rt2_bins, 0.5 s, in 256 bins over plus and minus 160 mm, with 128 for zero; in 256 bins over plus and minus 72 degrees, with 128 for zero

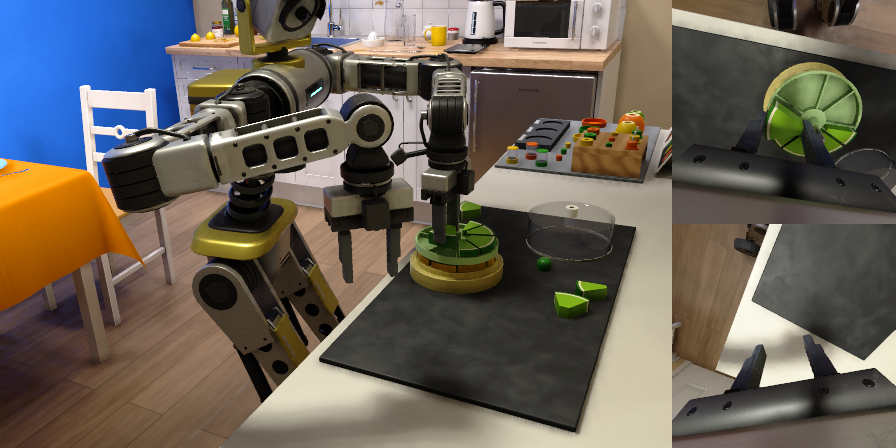R 304 -430 997, 0 0 -100, 89 46 0, 53. L 381 -142 936, 0 0 -100, 29 96 0, 48. Base. Camera 480 -1226 1411, -25 89 -39, 97 25 -5

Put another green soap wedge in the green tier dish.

0 128 128 128 128 128 128 133 129 129 125 128 131 127 168 128 128 128
